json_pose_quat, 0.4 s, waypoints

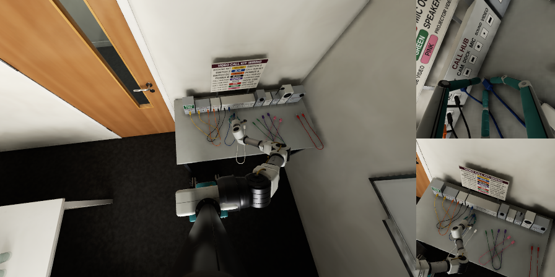R 690 -343 17, 84 -15 -53, -52 10 -85, 28, tips 0 -21 200, 18 9 199, -18 9 199. Base. Camera 32 -17 1203, 36 -4 -93, -13 -99 0
{"arm": {"position": [0.690, -0.343, 0.017], "rotation": [0.312, -0.559, 0.672, -0.373], "gripper": 0.028, "thumb": [0.000, -0.021, 0.200], "index": [0.018, 0.009, 0.199], "middle": [-0.018, 0.009, 0.199]}, "base": [0.000, 0.000, 0.000]}

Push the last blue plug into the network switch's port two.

{"arm": {"position": [0.689, -0.343, 0.014], "rotation": [0.312, -0.559, 0.672, -0.372], "gripper": 0.015, "thumb": [0.000, -0.015, 0.200], "index": [0.012, 0.008, 0.199], "middle": [-0.008, 0.005, 0.200]}}
